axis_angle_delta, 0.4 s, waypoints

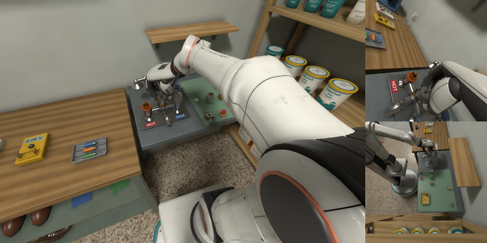R 547 66 982, 19 -4 -98, 74 66 12, 29, tips 21 42 176, 34 93 178, 8 92 178, -14 61 80, -31 59 72. Base. Head -17 49. Camera 15 133 1416, 63 -20 -75, -30 -96 0

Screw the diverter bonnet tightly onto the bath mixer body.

position: 0.0 0.0 -0.3; gripper: 1.4; thumb: 0.2 1.9 -0.5; index: -0.2 -1.2 -0.3; middle: 0.0 -0.9 -0.3; ring: 0.0 0.0 0.0; little: 0.1 0.0 0.0
base: 0.0 0.0 0.0
